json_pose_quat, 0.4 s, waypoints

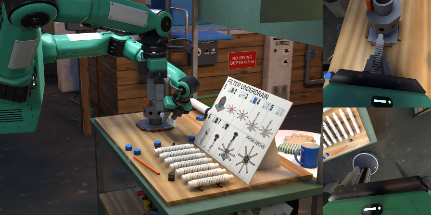R 460 -351 354, 0 0 -100, 0 -100 0, 110. L 630 270 93, -27 54 -79, 96 16 -22, 22. Base. Camera 230 -1577 698, 19 94 -28, 98 -20 -1
{"right": {"position": [0.460, -0.351, 0.354], "rotation": [0.001, -1.000, 0.000, 0.001], "gripper": 0.110}, "left": {"position": [0.630, 0.270, 0.093], "rotation": [0.298, -0.637, -0.701, -0.117], "gripper": 0.022}, "base": [0.000, 0.000, 0.000]}

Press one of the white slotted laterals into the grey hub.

{"left": {"position": [0.629, 0.277, 0.092], "rotation": [0.296, -0.635, -0.705, -0.114], "gripper": 0.000}}
